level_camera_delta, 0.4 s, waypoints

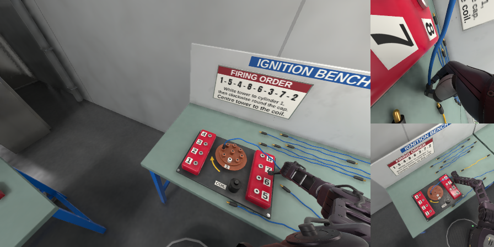R 542 725 328, 41 89 -20, 44 0 90, 3, tips 12 27 104, 13 49 105, 6 37 56, -8 34 50, -17 33 45. Base. Camera 1567, 0 72 70, 100 0 0

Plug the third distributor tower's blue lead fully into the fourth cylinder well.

R490464504498504507497t503525489i505477488m500500498r499500498l500501499 B500500500
